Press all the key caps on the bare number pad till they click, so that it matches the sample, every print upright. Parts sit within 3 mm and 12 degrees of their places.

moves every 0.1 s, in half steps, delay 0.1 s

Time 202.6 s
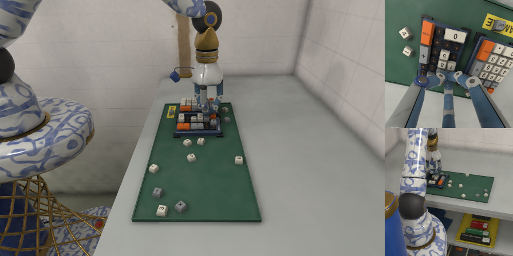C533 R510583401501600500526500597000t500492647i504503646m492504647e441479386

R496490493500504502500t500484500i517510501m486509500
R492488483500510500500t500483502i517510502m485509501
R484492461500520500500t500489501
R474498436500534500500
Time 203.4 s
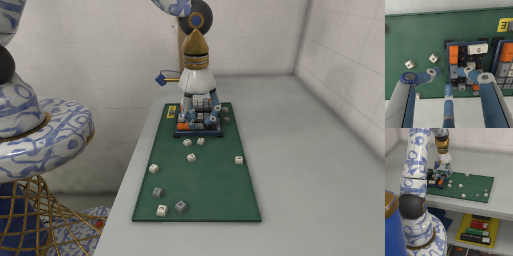C533 R501581378501600500564499577036t500474646i522513647m477513647e433471378

R454498384500564502500
R454500384498562500500
R454500384498562500500
R457500389498560500500
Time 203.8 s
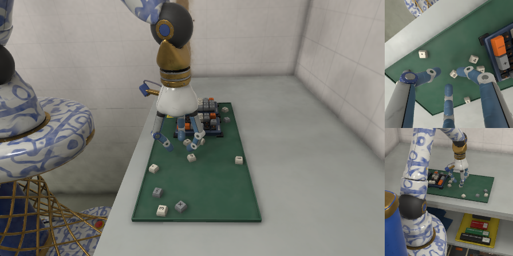C533 R491581352501600500592499538036t500474646i522513647m477513647e429468370

R463502406500550500500
R471506429500538502500
R481518455499524502500
R492526475498512500500e518512498
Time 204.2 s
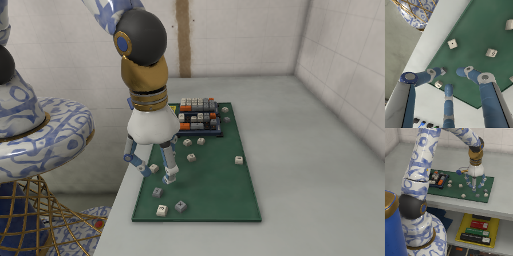C533 R483583333500600501600500504037t500474646i522513647m477513647e429469364

R498522492
R500514498
R498508500
hold
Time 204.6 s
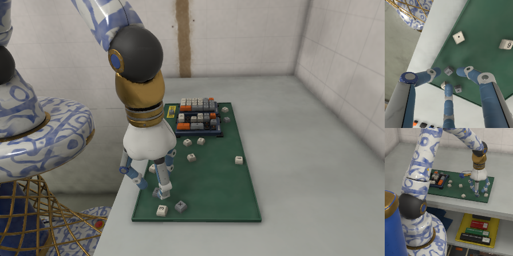C533 R482587331500600500600500501037t500474646i522513647m477513647e431470364

hold
hold
R500510500t500503500i497498499m503499500
R500520500t500505500i495497499m505498500
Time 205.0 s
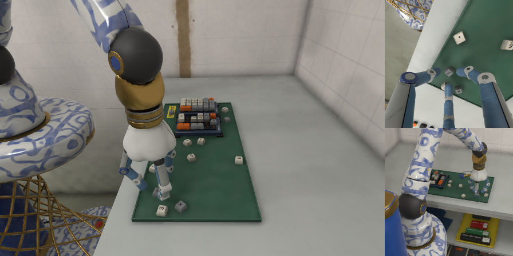C533 R482587331500600500600500501036t500474646i522513647m477513647e432471364

R502518500
R500510500t500505500i496497500m505497500
Rt500505500i496498500m504497500
R500502500t500505500i496498500m504497500
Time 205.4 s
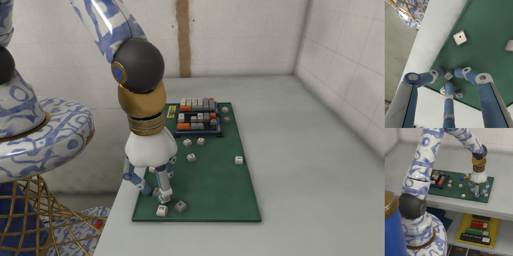C533 R483591331500600500600500501024t500480647i517510646m483510647e433472364

Rt500505500i496498500m505497500
Rt500505500i496498500m505497500
Rt500501500i496498500m503499500
Rt500502499i498499499m503498498
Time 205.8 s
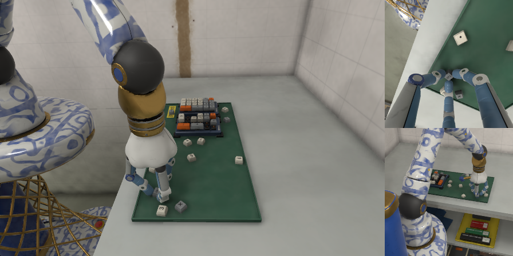C533 R483591331500600500600500501016t500484647i514508647m486508648e433472364

Rt500504498i496497498m506497497
R500496500m505497497
R500490500i496498498
R500482500
R500476500
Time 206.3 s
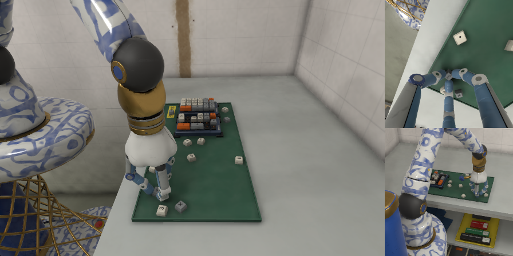C533 R483589331500600500600500501015t500485647i514508647m487508647e432471364

R500470500
R501468504
R506474515
R514482525500498500500
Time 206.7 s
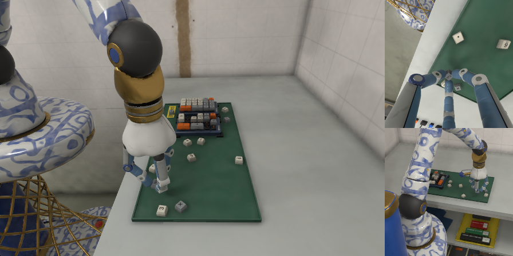C533 R483583331500600500600500501015t500485647i513508647m487508647e429468366

R522492542500496500500
R528496555500494500500
R533498568500492500500
R536500574500492500500
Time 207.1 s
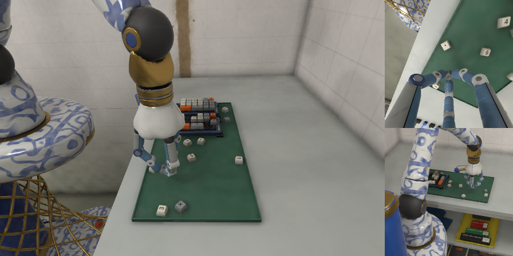C533 R488581342500600500600500505015t500485647i513508647m487508647e430469371

R538500573500492500500
R539500575500492500500
R537500578500492500500
R539500575502492500500
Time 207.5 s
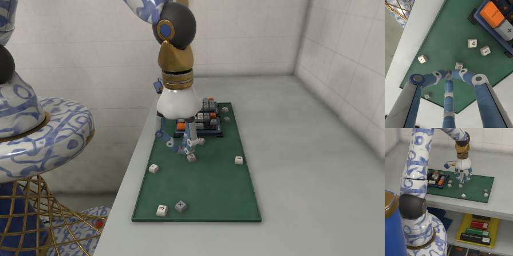C533 R496581359500600500599500511015t500485647i513508647m487508647e433471378

R539500575502492500500
R539500575500492500500
R539500575500492498500
R537500576500492498500
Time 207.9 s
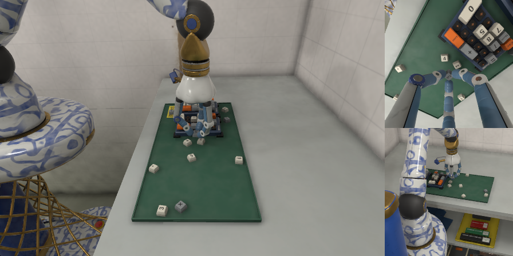C533 R505581375499600500599501517015t500485647i513508647m487508647e437475384

R536500574502492500500m504496498
R535500568502492500500
R530500557500494498500
R520500540500496498500
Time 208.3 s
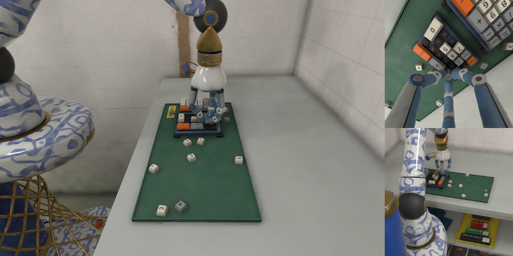C533 R512581391500600500597500523015t500485647i513508647m486507647e441480390

R512500526
R507500513
hold
hold
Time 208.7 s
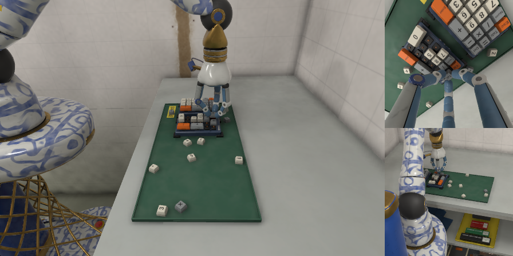C533 R515581396500600500597500524015t500485647i513508647m486507647e442481392

hold
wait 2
R499498496
R500498492
R501498477
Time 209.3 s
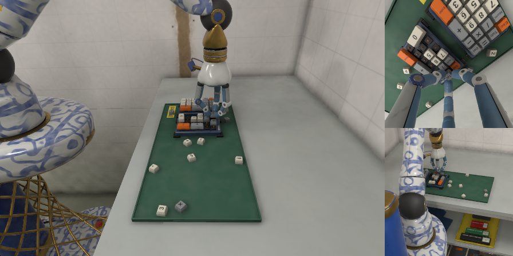C533 R515581395500600500597500524015t500485647i513508647m486507647e442481391

R503500462
R504500448
R505500435
R506498431
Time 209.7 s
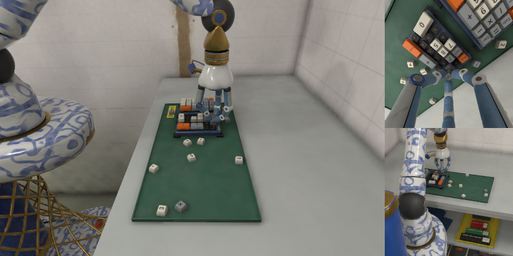C533 R515581386500600500597500524015t500485647i513508647m486507647e443481386

R505500433
R503506444
R504514458
R503522477
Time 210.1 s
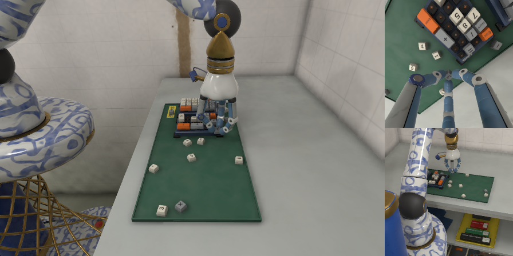C533 R517582373500600500597500524015t500485647i513508646m486507647e445482380

R502528489
R499524496
R500516498m505498498
R500508500
